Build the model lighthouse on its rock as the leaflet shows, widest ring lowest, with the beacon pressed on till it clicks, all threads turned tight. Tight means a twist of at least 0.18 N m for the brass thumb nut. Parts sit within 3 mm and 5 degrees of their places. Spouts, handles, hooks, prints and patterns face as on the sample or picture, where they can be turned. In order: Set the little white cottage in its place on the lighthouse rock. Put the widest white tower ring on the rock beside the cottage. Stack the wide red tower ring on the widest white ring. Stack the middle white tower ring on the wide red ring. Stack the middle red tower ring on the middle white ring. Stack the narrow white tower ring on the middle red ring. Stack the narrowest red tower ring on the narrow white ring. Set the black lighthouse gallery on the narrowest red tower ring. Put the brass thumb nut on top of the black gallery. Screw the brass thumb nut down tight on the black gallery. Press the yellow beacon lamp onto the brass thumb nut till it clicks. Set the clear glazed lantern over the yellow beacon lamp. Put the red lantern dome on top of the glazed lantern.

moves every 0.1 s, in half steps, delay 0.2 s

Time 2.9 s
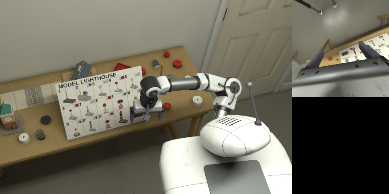C552 R520815465499600501401500485110e605781488

hold
B504501502
B514503508
B529506516
B542509523
B553511528
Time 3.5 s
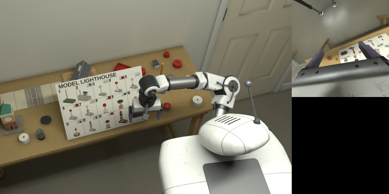C552 R517815467499600501401499483110e603781490

B559513532
B561514534
B560514533
B555512530
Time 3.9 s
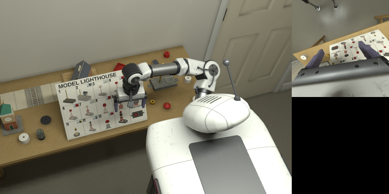C552 R499815483499600501403499475110e584781510

B546510525
B534507519
B520504511
hold
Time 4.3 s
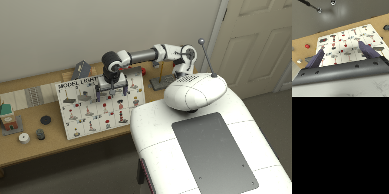C552 R480815496500600500406500467110e561781531

hold
hold
hold
hold
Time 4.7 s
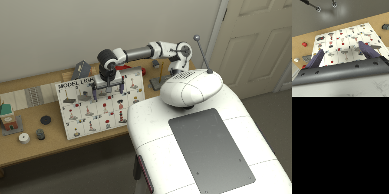C552 R477815497499600500406500466110e556781535

hold
hold
E494501
E474507
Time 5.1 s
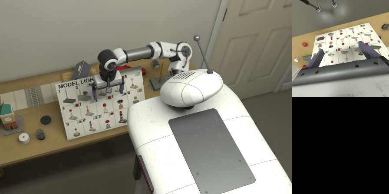C552 R477815497499600500406500466110e556781535

E443515
E415523
E403526
E413523
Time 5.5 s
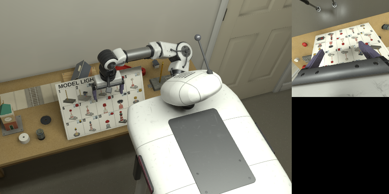C552 R477815497499600500406500466110e556781535

E442516
hold
hold
hold
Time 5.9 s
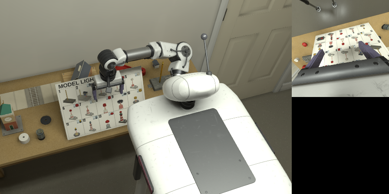C552 R477815497499600500406500466110e556781535

hold
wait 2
R506490511500510500500
R511480527500520500500
R517474543500530500500
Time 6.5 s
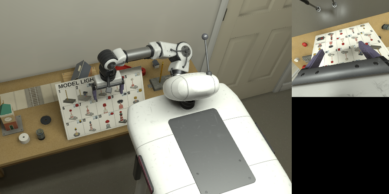C552 R477815497499600500406500466110e557781535

R521476554500536500460
R524480560500538500460
R527484563500538500460
R529486564500540500500
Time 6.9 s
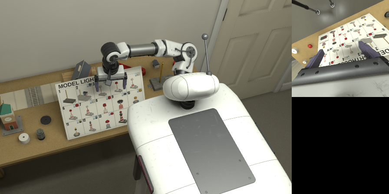C552 R480811505499600500401499485110e563780533

R527488563500540498500
R527490563500540498460
R527494565500538500500
R529496566502538500500
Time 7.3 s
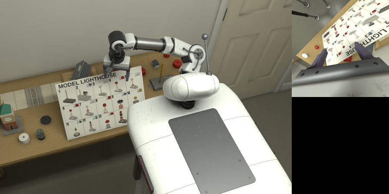C552 R487807520500600500401500517073e573779530

R531498564502540500500
R532500562500540498500
R532502562500538500500e524492485
R531504564500538500500
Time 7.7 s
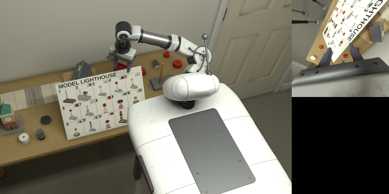C552 R492806532500600500409500541055e578779528

R532506562500540500500
R532512560500540498500
R532514560502538498500
R532518560502538500500
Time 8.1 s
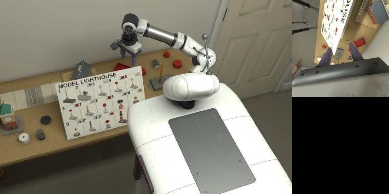C552 R499807545500600499424500565055e583778525

R532520558500540500500
R533524556500540500500
R531526556500538500500
R531530556502538500500
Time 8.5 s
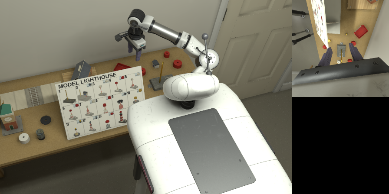C552 R506811559500600499449501586055e586779524

R531532554502540500500
R534536550500540498500
R532538550500538500500
R531540548500538500500
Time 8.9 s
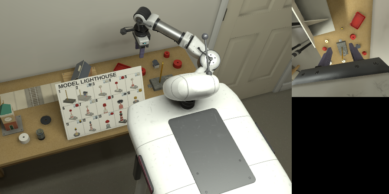C552 R512817569500600500471500596055e588780524

R531542548500538500500
R529542545500540498500
R529544545502540498500
R528546543502538500500
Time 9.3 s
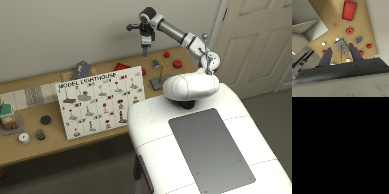C552 R519825579500600499499501600055e589783525

R530548543500538500500
R528550543500538500500
R526550540500540500500
R526550540502540500500
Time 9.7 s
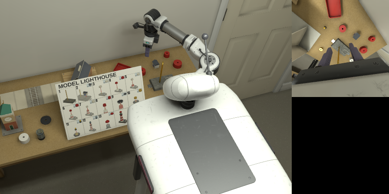C552 R525835589500600499527501596055e590787526

R528550539502538498500
R526552538500538498500
R525554538500538500500
R523554538502540500500
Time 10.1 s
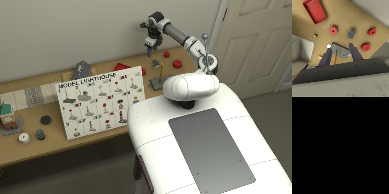C552 R530845597500600500554500584055e589792528

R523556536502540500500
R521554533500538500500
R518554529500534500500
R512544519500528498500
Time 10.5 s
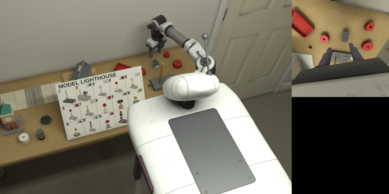C552 R535857605500600500575500566055e588797531

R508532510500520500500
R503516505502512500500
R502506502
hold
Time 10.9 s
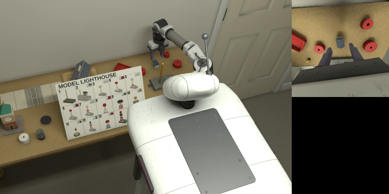C552 R538866609500600499587500549055e587802533

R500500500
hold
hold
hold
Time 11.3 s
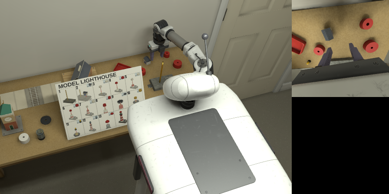C552 R538867610500600500588500547055e587802533

R506494499498490500500
R511488496498480500500
R517482496498470500500
R522480492498464498500
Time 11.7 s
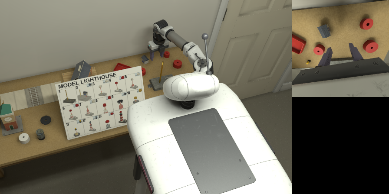C552 R539867610500600500587500549055e587802533

R524476491498462498500
R523474491498462498500
R520472492498462500500
R516472491498462500500
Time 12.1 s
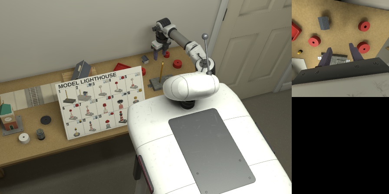C552 R543863608502600499573500569055e589801531

R512470490498462498500
R508468490498462498500
R506466491498462498500
R502468492498462498500
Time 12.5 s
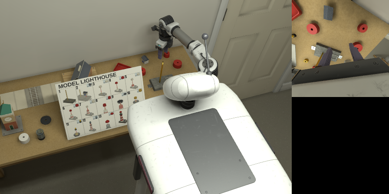C552 R547856606503600498548500588055e592797529

R497468493498462498500
R493468494498462498500
R489468496500462498500
R484470497500460498500
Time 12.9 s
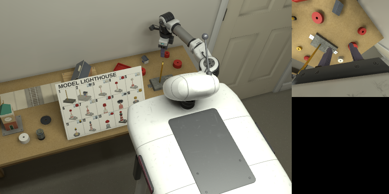C552 R547850605505600498526500597055e592795528

R480472498500460498500
R475476501499462496500
R473482502499462496500
R471486504500462498500
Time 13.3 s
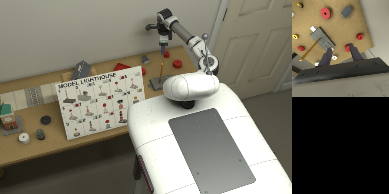C552 R544843604507600500497500600055e590793528

R468490505500462498500
R467496509500462498500
R469506512502462498500
R473514513502462498500
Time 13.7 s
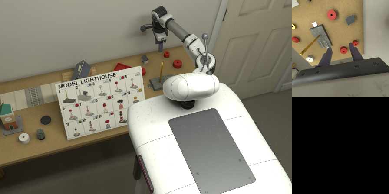C552 R538840604509600502470500595055e586792530

R475520513500462498500
R477524513500462498500
R483528513502462498500
R485530511502462498500
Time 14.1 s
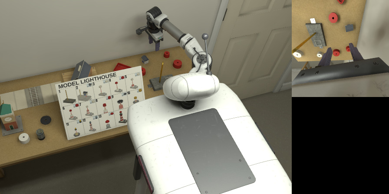C552 R531843607509599506442500581055e582794533

R489530512502462498500
R489532512502462498500
R492532510502462498500
R494532509502462498500
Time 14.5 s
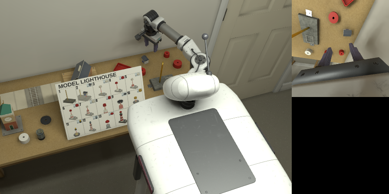C552 R528848609509599510424500565055e582797534

R496534509502462500500
R496534509502462500500
R496534507502462498500
R496534507502460498500
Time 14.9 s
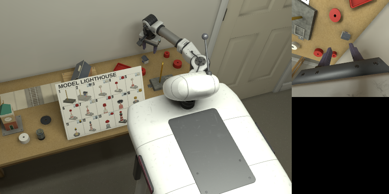C552 R527855612506599513409500541055e583801535

R497532505502460500500
R497534505504462501500
R499534506504462501500
R499534506502462500500
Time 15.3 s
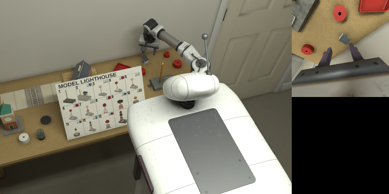C552 R526862613503599516401500514055e584806535

R497534503502462500500
R497532503504462501500
R498532502504464501500
R500530502502466500500
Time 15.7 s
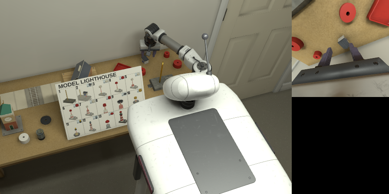C552 R526869614498598518401500486055e587810535

R500526500502472500500
R500520500502480500500
R498514500500484500500
R498514500500484502500
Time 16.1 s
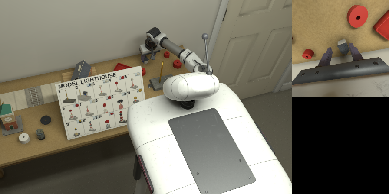C552 R526876615493598519407500463055e589815534

R498514500500486502500
R500510500502488500500
R500506500
R500502500500498500500
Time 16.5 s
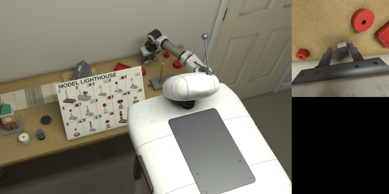C552 R525879615490598518413500451055e589818534

hold
hold
hold
R493500503
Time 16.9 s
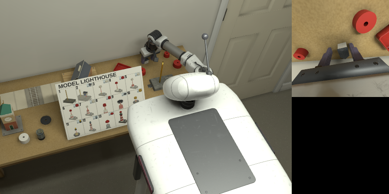C552 R525880615489598518414500449055e589818534

R489502506500502500500
R486502507500504500500
R488502508
hold
hold
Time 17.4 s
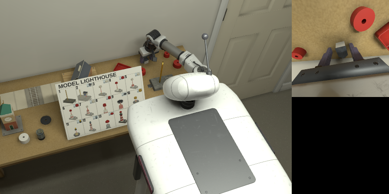C552 R523880616490598518413500451055e588818535

hold
R498500500500500500470
hold
hold
hold
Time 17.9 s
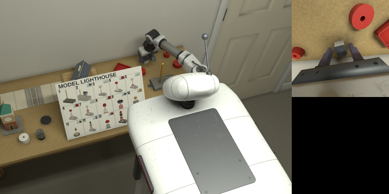C552 R523880616490598518413500451055e587818535

hold
hold
hold
hold
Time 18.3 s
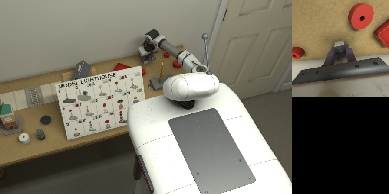C552 R522880616490598518413500451030e586818535

hold
R500500500500500500490
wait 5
R502496500500510500500
R502490500500520500500
R504484501500530500500
R504482499500536500500
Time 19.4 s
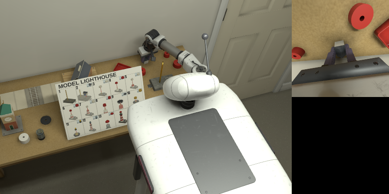C552 R523880616490598518412500453030e586818535

R507482497500538500500
R507484495500538500500
R509482496500540500500
R509482496500540500500
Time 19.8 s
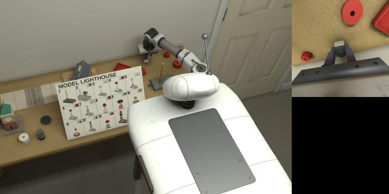C552 R523876616495598520403500476030e586815535

R508484493500540500500
R508484493500538498500
R510484494498538498500
R510484492498540500500
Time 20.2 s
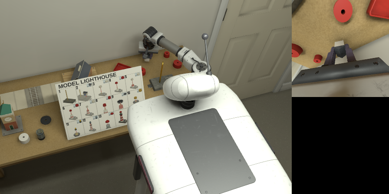C552 R525872615501598521400500508030e586810535

R512486492500540500500
R512484492500540500500
R510486492500538500500
R510486492500538500500
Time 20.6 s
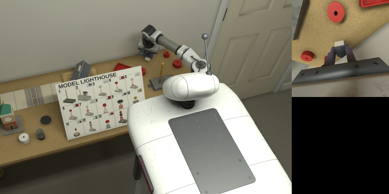C552 R527869613507598520405500532030e585808535

R510486490500540500500
R512484490500540500500
R510486490500538500500
R510486490500538500500
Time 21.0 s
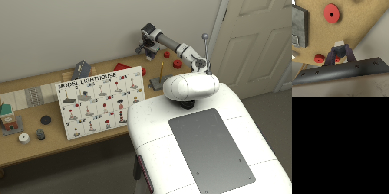C552 R529866612512598517418500558030e584805535

R510486490500540500500
R512486490500540500500
R513488488498540500500
R511488488498538500500
